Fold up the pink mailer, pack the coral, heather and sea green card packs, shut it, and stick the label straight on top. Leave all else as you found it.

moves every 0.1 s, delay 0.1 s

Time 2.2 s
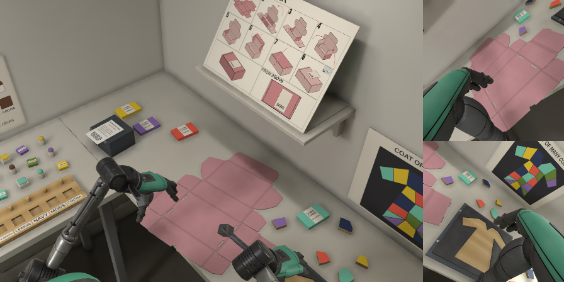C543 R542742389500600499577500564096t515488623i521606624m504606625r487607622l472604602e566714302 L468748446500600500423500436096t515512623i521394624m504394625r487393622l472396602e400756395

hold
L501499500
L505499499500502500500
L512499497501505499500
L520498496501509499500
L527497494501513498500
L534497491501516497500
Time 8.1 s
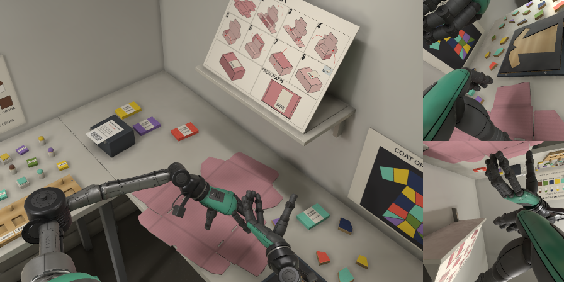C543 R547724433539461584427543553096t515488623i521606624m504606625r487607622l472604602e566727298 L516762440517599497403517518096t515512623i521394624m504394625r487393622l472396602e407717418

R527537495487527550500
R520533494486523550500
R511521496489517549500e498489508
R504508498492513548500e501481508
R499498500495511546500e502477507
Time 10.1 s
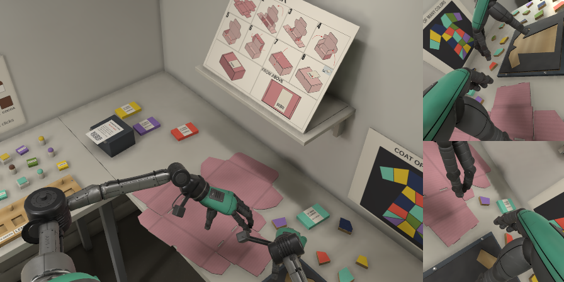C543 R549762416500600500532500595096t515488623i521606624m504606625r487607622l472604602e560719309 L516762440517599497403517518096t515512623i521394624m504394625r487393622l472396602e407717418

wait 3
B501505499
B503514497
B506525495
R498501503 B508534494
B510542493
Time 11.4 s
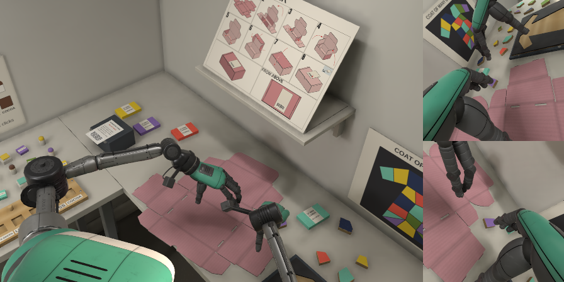C543 R540762440500600500535500594096t515488623i521606624m504606625r487607622l472604602e547719334 L508762466517599496404517522096t515512623i521394624m504394625r487393622l472396602e398717448

B518572487
B518572487
B518571487
B517568487
B516565488
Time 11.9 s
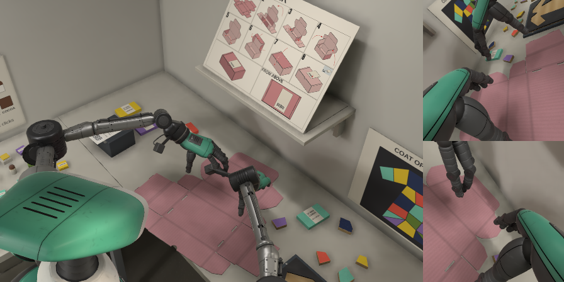C543 R530762473500600500540500592096t515488623i521606624m504606625r487607622l472604602e530719369 L499762500517598495405517527096t515512623i521394624m504394625r487393622l472396602e388717491

B514560489
B512553491
B511546492
B509538493
B507529494
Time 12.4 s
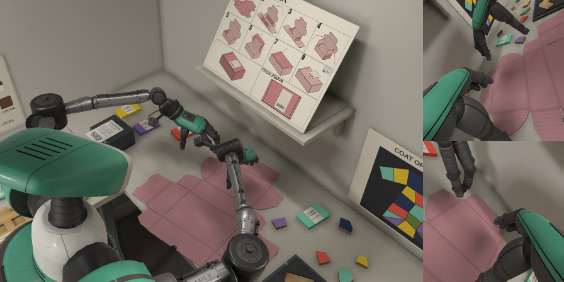C543 R523762496500600500543500590096t515488623i521606624m504606625r487607622l472604602e520718390 L493762524516598494406517530096t515512623i521394624m504394625r487393622l472396602e383717517

B504518496
B502509499
hold
hold
hold
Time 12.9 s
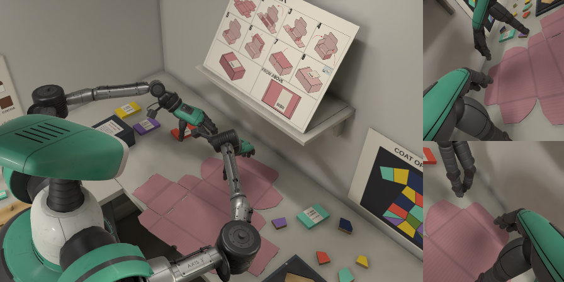C543 R522762501500600500544500590096t515488623i521606624m504606625r487607622l472604602e518718394 L492762530516598494406517531096t515512623i521394624m504394625r487393622l472396602e382717522

hold
hold
hold
Li499500500m500513500r500505501
Li496500500m500539491r500528499l501515506
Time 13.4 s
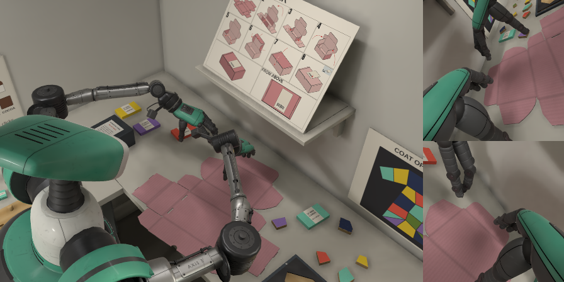C543 R522762502500600500544500590096t515488623i521606624m504606625r487607622l472604602e518719394 L492762530516598494406517531096t515512623i521394624m504394625r487393622l472396602e382717522

Li495500500m501556468r501560478l505546502
Li496500500m502545454r502558452l507563477
Lm502521461r504532448l506545454
Lr502506468l503516461
Ll501501482
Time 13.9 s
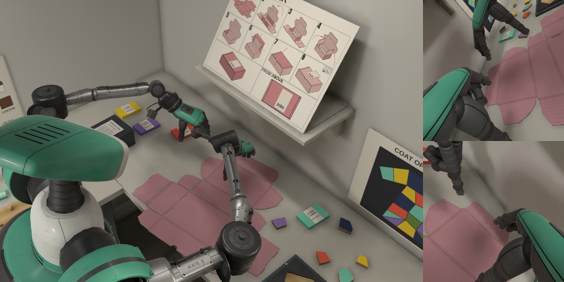C543 R522762501500600500544500590096t515488623i521606624m504606625r487607622l472604602e518719394 L492762530516599494406517531072t515512623i516395624m506456581r490460578l478461581e382717522

Lr500500498l500499493
R500508501 L503507503t500496501i499509501r500500499
R499529503 L511526510t500490501i499515501
R498548505 L518542516t500489501i500515496
R498553505500501500500 L521547518t500489500i500513489
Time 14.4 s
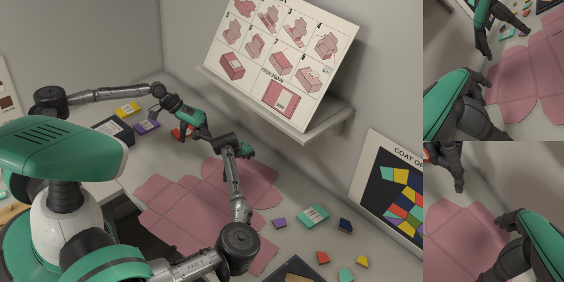C543 R522766502500600500544500590096t515488623i521606624m504606625r487607622l472604602e518721395 L494766531516598494406517531062t515508624i515404625m506456575r490460566l478461560e384719522

R499545504 L518539516t500490495i501513484
R499535501e494513503 L511526509t500488488i501511488
R499527500e496509502 L505514504t500488484i501508494
R500519499e497507501 L501507501t500490487i500502498
R500514499e497506501 L500505501t500495497i501503499
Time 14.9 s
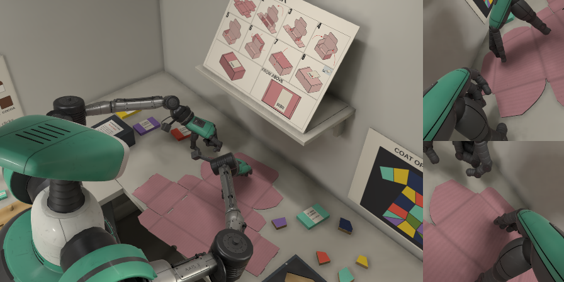C543 R521788504500600500544500590096t515488623i521606624m504606625r487607622l472604602e514729397 L502783538516598494407517531032t516488613i516425608m506456575r490459566l478461560e395727522

R500506500 L500503500t500493501i502510497m500500498r500500498l501500498
L500503500t500499498i500501500m500500499r499500500l501500500
L500504500r500500501
L501503501m500500501r500500501
L501503501t500498499i500500499
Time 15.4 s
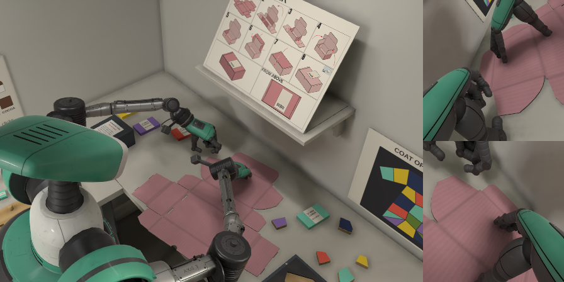C543 R521790503501600501545498589096t515488623i521606624m504606625r487607622l472604602e514731397 L501785538516598494407517531023t516481607i517429607m506456574r490460566l479461560e395727522

L500503500t501491498i502509497m500500498r500500498l500500498
Rm501501501 L500503500t501498500i500499500m499500500r500501500l500500499
Rm501502501 L500504501m500500501r500500501
L501506501i499495502m500500501r500500501l500500501
L500511501
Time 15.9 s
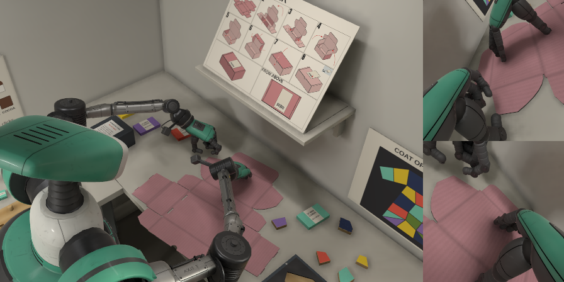C543 R521790503501600502545498589096t515488623i521606624m504606625r487607622l472604602e514731396 L501787538517598494407517531020t517478606i517429607m506456574r490460566l479461559e395728521

L500517501
L500520501
L501517500
L500512500
Rm501503500 L500508500
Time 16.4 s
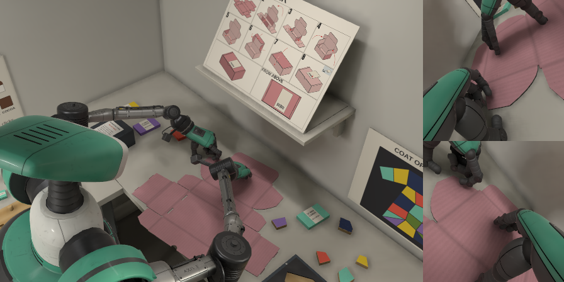C543 R521790503501600502545498589096t515488623i521606624m504606625r487607622l472604602e514731396 L501793538517598495407518531022t517478605i517427608m506456574r490460566l479461560e397731520

hold
Lt500501502
hold
hold
R501508501 L502505500t500502503
R501512501 L505502498
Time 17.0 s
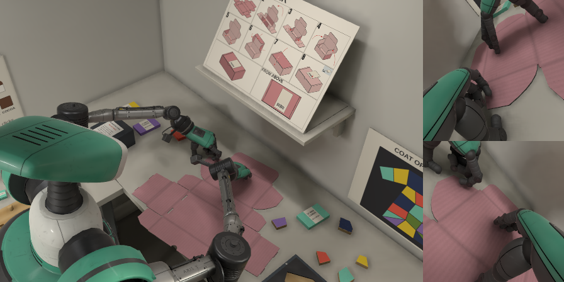C543 R521790503501600502545498589096t515488623i521606624m504607625r487607622l472604602e514731396 L501794538516599495406517531021t516478605i517427608m506456574r490460566l479461560e397731520

R500513500 L508502496e505498501
L511503494
L511504494
L510504494
Rt501501501m501503501 L507504496
